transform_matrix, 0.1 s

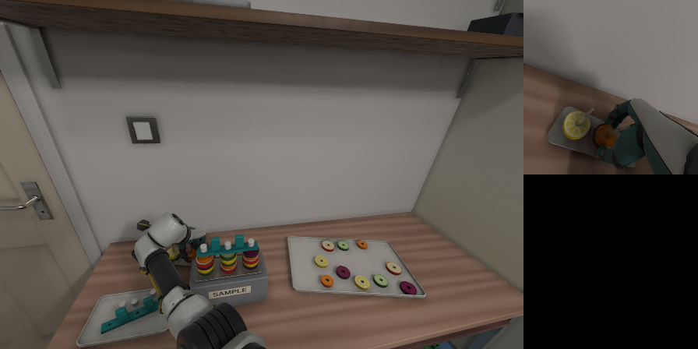R 694 -130 37, 0 1 -100, 73 -69 -1, 38, tips 15 19 125, 24 72 126, 6 73 125, -10 43 56, -22 42 51. Base. Camera 113 -50 622, 76 -48 -44, -52 -86 4
matrix: 0.687 0.727 -0.005 0.694 0.727 -0.687 0.010 -0.130 0.004 -0.010 -1.000 0.037; gripper: 0.038; thumb: 0.015 0.019 0.125; index: 0.024 0.072 0.126; middle: 0.006 0.073 0.125; ring: -0.010 0.043 0.056; little: -0.022 0.042 0.051
base: 0.000 0.000 0.000

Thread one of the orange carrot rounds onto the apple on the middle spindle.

matrix: 0.687 0.727 -0.003 0.694 0.727 -0.687 0.010 -0.130 0.005 -0.009 -1.000 0.068; gripper: 0.057; thumb: 0.015 0.011 0.125; index: 0.023 0.083 0.126; middle: 0.006 0.082 0.125; ring: -0.010 0.041 0.062; little: -0.021 0.040 0.056
